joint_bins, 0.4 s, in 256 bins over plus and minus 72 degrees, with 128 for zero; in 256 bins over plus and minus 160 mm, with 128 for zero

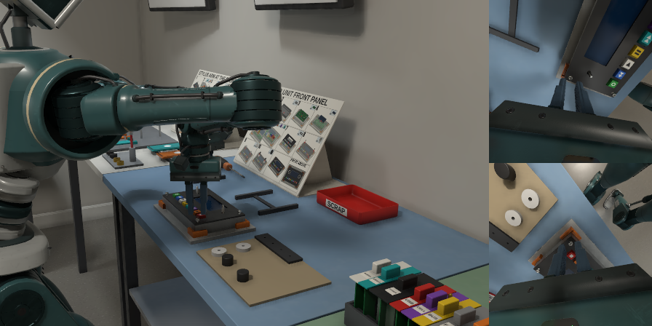R joints 98 50 -112 132 -97 75 -147, 324 -175 73, 0 0 -100, -75 66 0, 18. L joints 79 14 -84 85 79 -92 158, 472 12 78, 0 1 -100, -100 3 0, 18. Torso joints 385. Base. Camera -311 -1129 507, 61 75 -27, 78 -63 0

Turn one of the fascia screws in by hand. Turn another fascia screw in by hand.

128 128 128 128 128 128 128 41 127 127 128 126 128 128 129 42 128 128 128 128
